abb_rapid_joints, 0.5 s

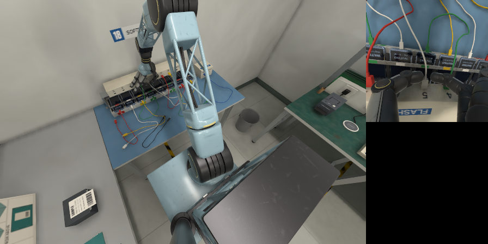R joints 14 39 9 92 2 50 -101, 771 -68 949, -1 12 -99, -5 99 12, 14, tips 0 -20 158, 30 124 158, 0 18 160, -30 123 159. Torso joints 494. Base. Camera -3 164 1631, 44 -31 -85, -57 -82 0
MoveAbsJ [14.3,39.2,8.9,92.4,1.8,50.3,-101.4], vmax, fine, tool0;
g_MoveTo 14.0;
Set_thumb [0.0,-19.7,157.9];
Set_index [30.3,124.0,157.6];
Set_middle [0.0,17.6,159.6];
Set_ring [-30.3,122.7,158.8];
Set_torso [493.6];
Set_base [0.0,0.0,0.0];

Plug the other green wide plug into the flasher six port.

MoveAbsJ [15.6,35.9,9.2,95.0,2.0,51.1,-102.2], vmax, fine, tool0;
g_MoveTo 14.7;
Set_thumb [0.0,-20.7,157.9];
Set_index [30.3,124.8,156.8];
Set_middle [0.0,17.4,159.7];
Set_ring [-30.3,125.7,156.0];
Set_base [0.2,0.0,0.0];
